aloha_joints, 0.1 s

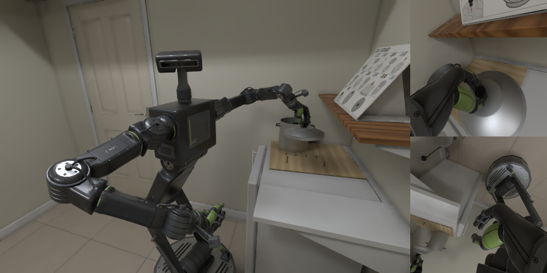R joints 54 85 -79 114 -40 55 -86, 330 -207 975, 4 100 6, -12 6 -99, 17, tips 15 31 124, 23 63 125, 6 63 125, -10 40 66, -21 39 60. L joints 126 82 -111 115 59 -95 100, 445 477 1116, 24 -5 -97, -36 -93 -4, 16, tips 15 -30 124, 24 -63 126, 6 -59 123, -10 -43 56, -22 -42 51. Torso joints 450. Base. Camera 636 -701 1450, -55 76 -34, 82 57 -4
[2.192, 1.436, -1.936, 1.998, 1.028, -1.652, 1.742, 0.17, 0.015, -0.030, 0.124, 0.024, -0.063, 0.126, 0.006, -0.059, 0.123, -0.010, -0.043, 0.056, -0.022, -0.042, 0.051, 0.936, 1.484, -1.387, 1.995, -0.702, 0.953, -1.509, 0.17, 0.015, 0.031, 0.124, 0.023, 0.063, 0.125, 0.006, 0.063, 0.125, -0.010, 0.040, 0.066, -0.021, 0.039, 0.060, 0.450, 0.000, 0.000, 0.000]

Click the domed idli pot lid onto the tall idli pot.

[2.214, 1.495, -1.896, 1.952, 1.013, -1.712, 1.671, 0.02, 0.018, -0.041, 0.121, 0.022, -0.055, 0.123, 0.006, -0.057, 0.122, -0.011, -0.043, 0.056, -0.021, -0.041, 0.052, 0.937, 1.484, -1.387, 1.995, -0.702, 0.953, -1.509, 0.17, 0.015, 0.031, 0.124, 0.023, 0.063, 0.125, 0.006, 0.063, 0.125, -0.010, 0.040, 0.066, -0.021, 0.039, 0.060, 0.450, 0.000, 0.000, 0.000]
